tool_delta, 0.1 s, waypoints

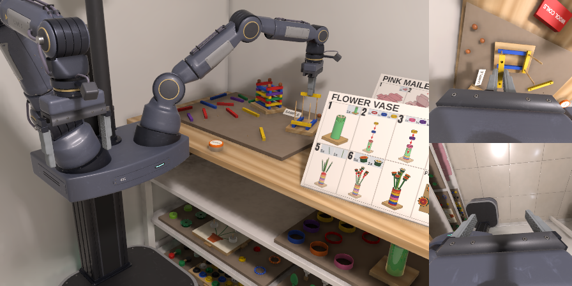R -268 337 746, 0 100 0, -71 0 -70, 110. L 386 449 1576, 0 100 0, -49 0 -87, 11. Base. Camera 1426, 0 39 92, 100 0 0

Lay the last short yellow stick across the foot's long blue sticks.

R500501500500500500500 L500500530500500501498 B500500500
